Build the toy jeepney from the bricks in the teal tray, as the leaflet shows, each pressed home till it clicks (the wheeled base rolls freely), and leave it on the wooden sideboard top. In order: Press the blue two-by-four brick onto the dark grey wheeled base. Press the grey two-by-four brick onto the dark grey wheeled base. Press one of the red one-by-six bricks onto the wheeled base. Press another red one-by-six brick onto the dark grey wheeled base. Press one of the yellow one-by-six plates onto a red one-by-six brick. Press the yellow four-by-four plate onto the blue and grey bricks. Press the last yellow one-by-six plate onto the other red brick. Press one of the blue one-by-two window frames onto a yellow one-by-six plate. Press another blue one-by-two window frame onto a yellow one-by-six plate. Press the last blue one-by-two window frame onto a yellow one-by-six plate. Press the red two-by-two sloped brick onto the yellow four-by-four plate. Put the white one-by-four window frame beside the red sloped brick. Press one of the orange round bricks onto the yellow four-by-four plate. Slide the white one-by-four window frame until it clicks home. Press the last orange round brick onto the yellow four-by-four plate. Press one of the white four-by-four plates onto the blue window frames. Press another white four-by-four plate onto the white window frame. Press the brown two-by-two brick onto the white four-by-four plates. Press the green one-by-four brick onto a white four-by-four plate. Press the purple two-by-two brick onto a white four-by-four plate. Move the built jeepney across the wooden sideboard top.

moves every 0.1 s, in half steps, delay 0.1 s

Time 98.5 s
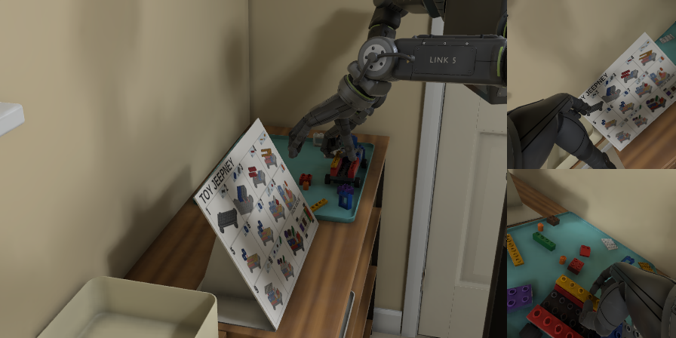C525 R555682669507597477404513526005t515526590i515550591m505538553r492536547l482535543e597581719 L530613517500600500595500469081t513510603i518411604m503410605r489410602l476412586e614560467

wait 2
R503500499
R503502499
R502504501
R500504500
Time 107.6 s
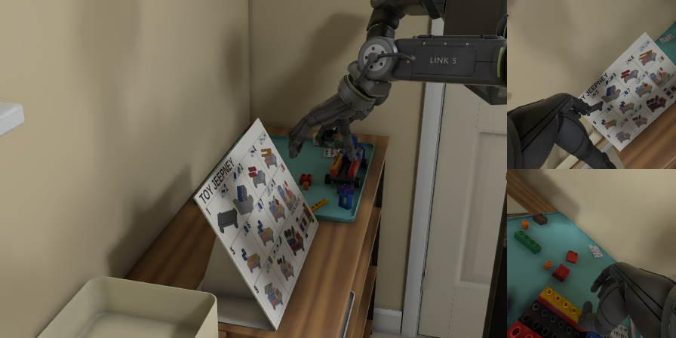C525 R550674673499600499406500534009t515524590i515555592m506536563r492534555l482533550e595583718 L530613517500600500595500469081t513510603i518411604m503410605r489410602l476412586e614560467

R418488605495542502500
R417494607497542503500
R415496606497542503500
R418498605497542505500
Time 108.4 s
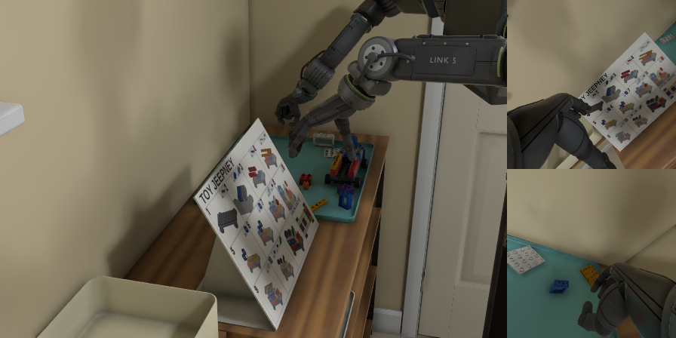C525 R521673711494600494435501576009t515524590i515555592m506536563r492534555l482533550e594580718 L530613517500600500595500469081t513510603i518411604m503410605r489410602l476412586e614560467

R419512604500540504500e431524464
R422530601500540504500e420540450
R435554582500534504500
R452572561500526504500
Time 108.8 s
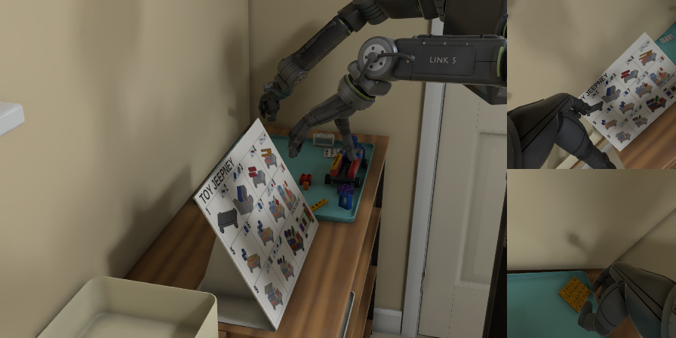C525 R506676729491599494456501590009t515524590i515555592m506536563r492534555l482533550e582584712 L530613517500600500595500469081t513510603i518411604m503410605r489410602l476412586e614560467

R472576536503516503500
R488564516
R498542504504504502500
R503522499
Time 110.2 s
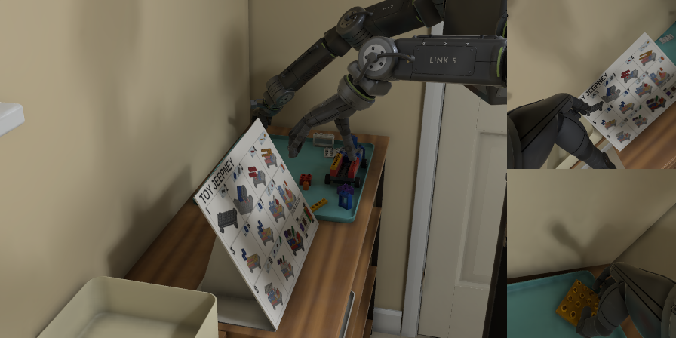C525 R501690736488599496465500594022t513515591i513564592m506536563r492534555l482533550e570599698 L530613517500600500595500469081t513510603i518411604m503410605r489410602l476412586e614560467

Rt500493504
Rt500496502
hold
R501502498
R499512497
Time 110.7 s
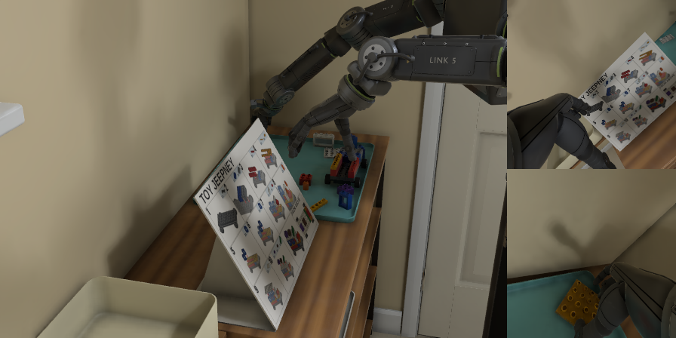C525 R501690736488599496465500594040t513503597i512576599m506536563r492534555l482533550e570599698 L530613517500600500595500469081t513510603i518411604m503410605r489410602l476412586e614560467

R498522495
R500524496
R503522497
R503512499
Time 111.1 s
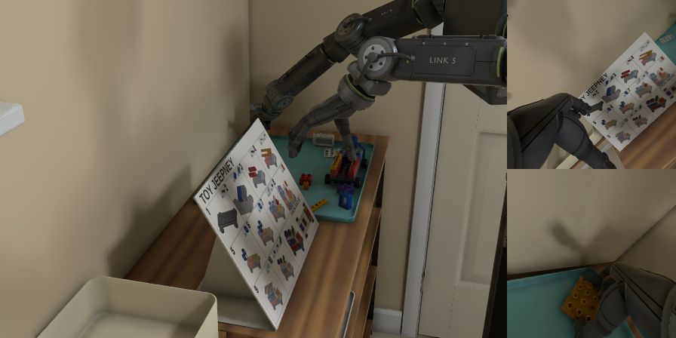C525 R500694735488599496465500594041t513503598i512576599m506536563r492534555l482533550e569603695 L530613517500600500595500469081t513510603i518411604m503410605r489410602l476412586e614560467

hold
hold
Ri501498500
hold
Rt500504500i501495500
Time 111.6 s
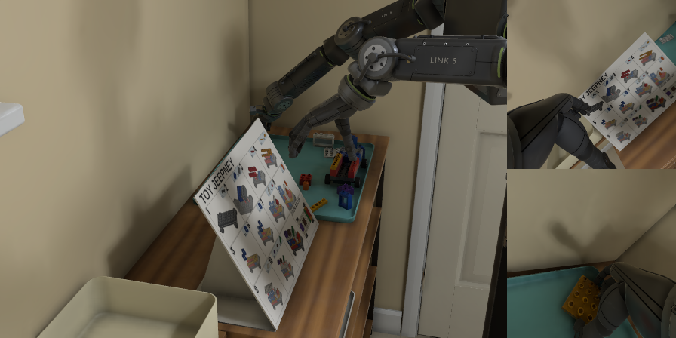C525 R500695735488599496465500594040t513503597i513576599m506536563r492534555l482533550e569605693 L530613517500600500595500469081t513510603i518411604m503410605r489410602l476412586e614560467

Rt500511500i500489500m500500498r500500498l501500499
Rt501517498i501482498m500500497l501500498
Rt501517498i501482498r500500497
Rt500511499i501487499m500500497l500500498
Rt500505500i501494500m500500497r499500498l500500498
Rt500507500i501494500r499500498l500500498
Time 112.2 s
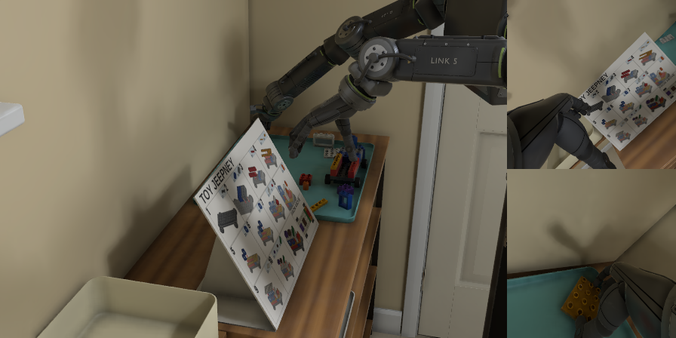C525 R500694735488599496465499594035t513507597i513572598m506536559r492534552l482533547e568604693 L530613516500600500595500469081t513510603i518411604m503410605r489410602l476412586e614560467

Rt500508499i501493499m500500498
Rt500510499i501492499r500501498l500501499
Rt500511499i501491499m500501498l500501499
Rt500512499i501489499l500501499
hold
Rt500514498i501487498m500500499r500501499l500500499
hold
Rt500513498i501488498m500500498r500501498l500500499
Rt500511499i501491499
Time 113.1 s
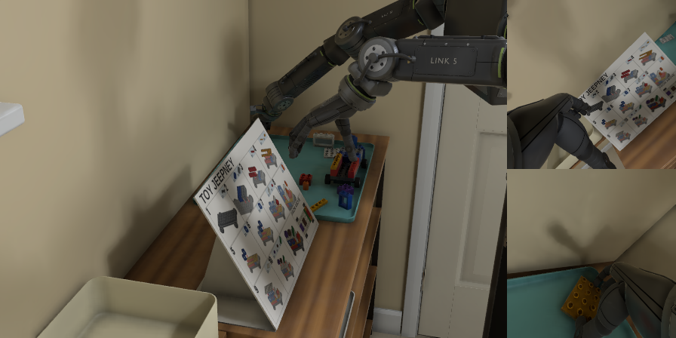C525 R500694735488599496465499594036t513506596i513572597m506537554r492536548l482535544e568605693 L530613516500600500595500469081t513510603i518411604m503410605r489410602l476412586e614560467

R503504499t500509499i501492499
R503496499t499508500i500494500l500501499
R503488499t499507500
R503480499t500506500i500495500
R504476500
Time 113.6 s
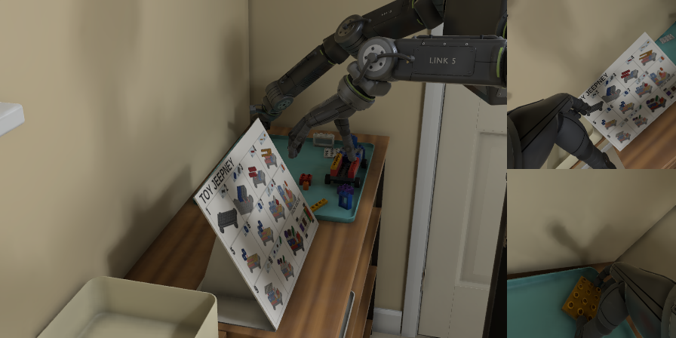C525 R500694735488599496465500594035t513507596i513573598m506537553r492536547l481535543e569603694 L530613517500600500595500469081t513510603i518411604m503410605r489410602l476412586e614560467

R504480500t501504499
hold
R503496499
Rt500504500l501499501
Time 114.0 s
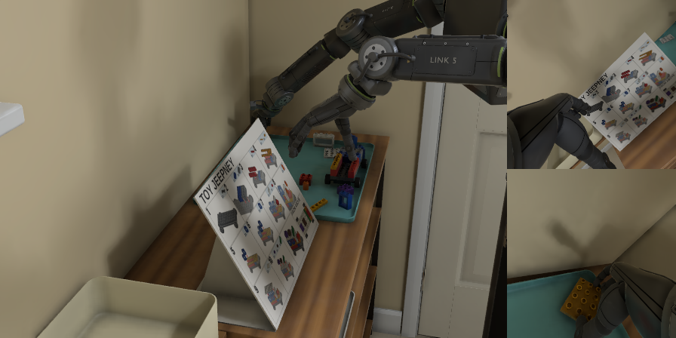C525 R500691735488599496465500594035t513507596i513572598m506537553r492536547l481536543e570600697 L530612517500600500595500469081t513510603i518411604m503410605r489410602l476412586e614560467

Ri500496499
Rt500506500i501493499m500500501
Rt500511499i501489498
R503492499500498500500
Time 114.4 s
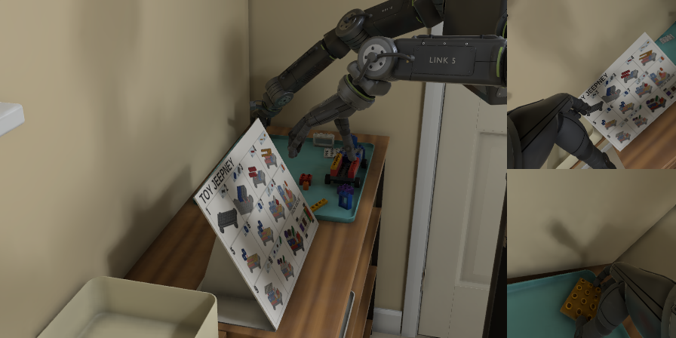C525 R500691735488599496465500594036t513506596i513572598m506537553r492536547l482535543e570600697 L530613517500600500595500469081t513510603i518411604m503410605r489410602l476412586e614560467

R503474497m500500499
R506450496500496500500l500501499e514450537
R519420487500492500500
R538404476497486501500
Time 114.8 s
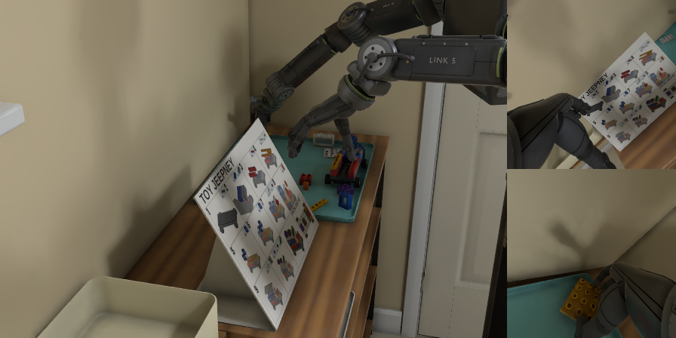C525 R500686735488599496463499593035t513507596i513572597m506537553r492536547l482535543e571596700 L530613517500600500595500469081t513510603i518411604m503410605r489410602l476412586e614560467

R562408456497476503500
R582426441497468503500
R597452428496462505500
R604474423494460504500
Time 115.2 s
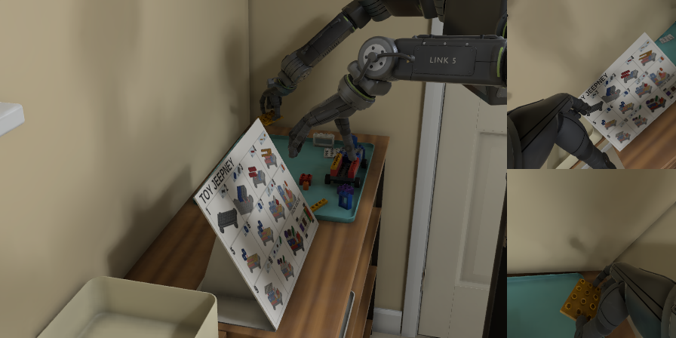C525 R511671727488599494450499587035t513507596i513572597m506537553r492536547l482536543e585582714 L530612517500600500595500469081t513510603i518411604m503410605r489410602l476412586e614560467

R608490420494458504500
R609496418494458504500
R610498419494458504500
R610500419492458503500
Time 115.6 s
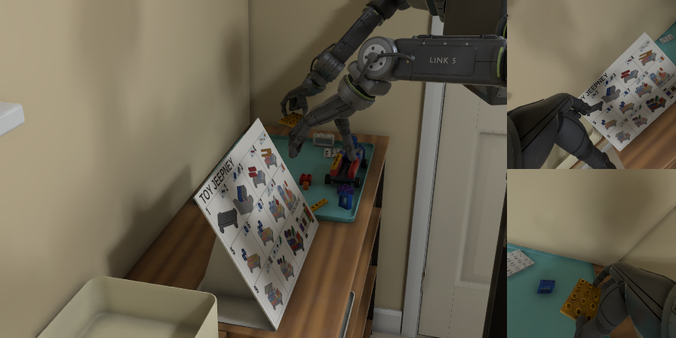C525 R529669713487599489430499571035t513507596i513572597m506537553r492536547l482536543e602576721 L530613517500600500595500469081t513510603i518411604m503410605r489410602l476412586e614560467

R610500419493456501500
R610502419493456501500
R609504418493456501500
R607510422493458501500e543488502
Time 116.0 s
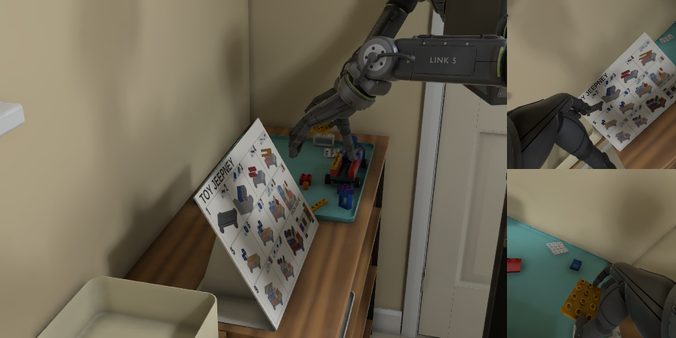C525 R549669698490598483414500551035t513507596i513572597m506537553r492536547l482536543e614571722 L530613517500600500595500469081t513510603i518411604m503410605r489410602l476412586e614560467

R597522428493462501500e522498501
R580532442493470501500e493506501
R553540461496480500500
R527540480
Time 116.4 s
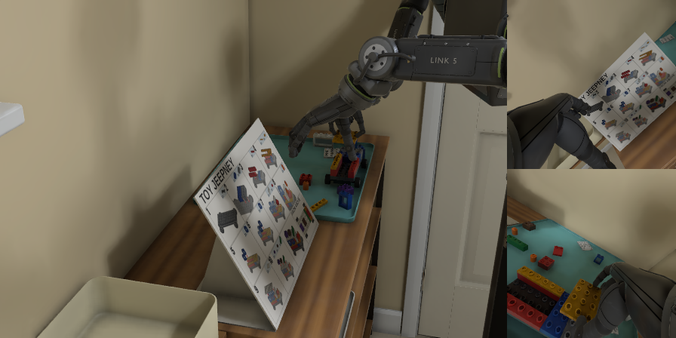C525 R564673686493597478405500531035t513507596i513572597m506537553r492536547l482536543e618570723 L530612517500600500595500469081t513510603i518411604m503410605r489410602l476412586e614560467

R512526492498494499500
hold
hold
hold
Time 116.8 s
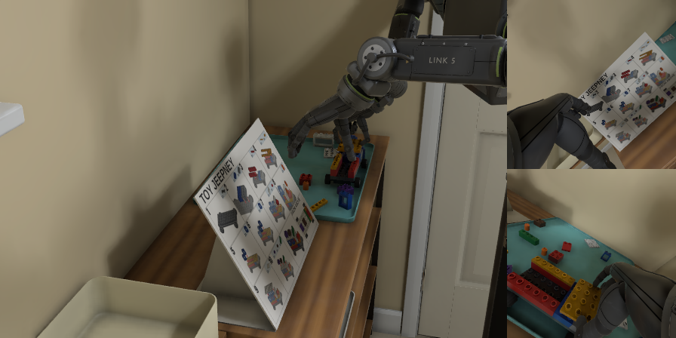C525 R566677684494597476404500528035t513507596i513572597m506537553r492536547l482536543e614572722 L530613517500600500595500469081t513510603i518411604m503410605r489410602l476412586e614560467

hold
R500502500495500502500
R501506498491502505500
R501508498486502507500
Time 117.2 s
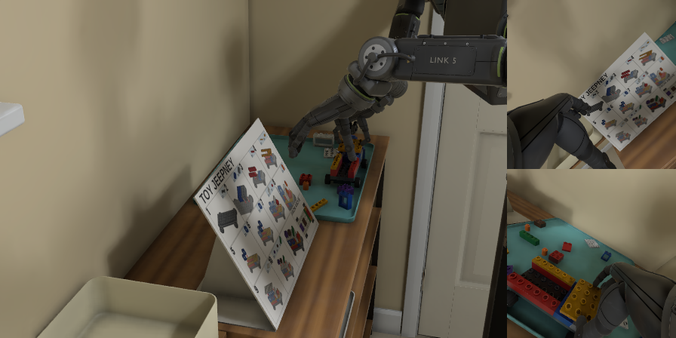C525 R566677684493597475404500528035t513507596i513572597m506537553r492536547l482536543e614572722 L530613517500600500595500469081t513510603i518411604m503410605r489410602l476412586e614560467

R501510498484500506500
R501508498484500506500
R503506497488500503500
R502504496492500503500
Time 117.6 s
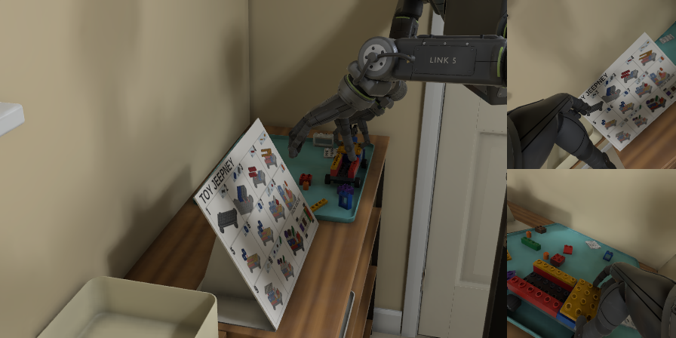C525 R566679684490594466404499528035t513507596i513572597m506537553r492536547l482536543e612573722 L530613517500600500595500469081t513510603i518411604m503410605r489410602l476412586e614560467

R501504498
R501504498
hold
R501502498
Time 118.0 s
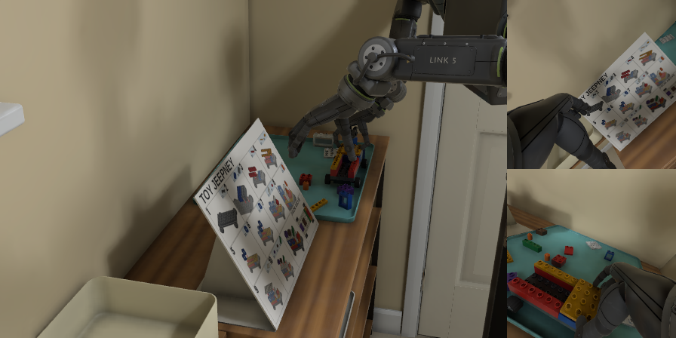C525 R566680683489593464404499528035t513507596i513572597m506537553r492536547l482536543e611574722 L530613517500600500595500469081t513510603i518411604m503410605r489410602l476412586e614560467

R503502499
R503504499
R503504499
hold
